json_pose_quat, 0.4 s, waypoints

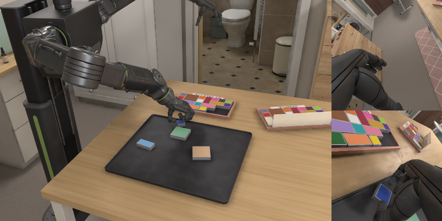R 501 -118 865, 0 0 -100, 94 33 0, 20, tips 14 17 90, 14 62 91, 5 37 62, -9 34 56, -18 33 50. L 539 359 1091, 0 0 -100, -98 -20 0, 81, tips 13 10 103, 18 -89 104, 3 -90 105, -11 -90 102, -24 -88 86. Base. Camera 704 -1088 1496, -22 83 -50, 97 23 -5
{"right": {"position": [0.501, -0.118, 0.865], "rotation": [0.000, -0.577, -0.817, 0.002], "gripper": 0.020, "thumb": [0.014, 0.017, 0.090], "index": [0.014, 0.062, 0.091], "middle": [0.005, 0.037, 0.062], "ring": [-0.009, 0.034, 0.056], "little": [-0.018, 0.033, 0.050]}, "left": {"position": [0.539, 0.359, 1.091], "rotation": [0.001, -0.775, 0.632, 0.002], "gripper": 0.081, "thumb": [0.013, 0.010, 0.103], "index": [0.018, -0.089, 0.104], "middle": [0.003, -0.090, 0.105], "ring": [-0.011, -0.090, 0.102], "little": [-0.024, -0.088, 0.086]}, "base": [0.000, 0.000, 0.000]}

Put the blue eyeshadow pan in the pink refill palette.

{"right": {"position": [0.501, -0.118, 0.856], "thumb": [0.014, 0.017, 0.091], "index": [0.014, 0.062, 0.092], "ring": [-0.009, 0.034, 0.055], "little": [-0.017, 0.033, 0.050]}, "left": {"position": [0.539, 0.359, 1.092]}}
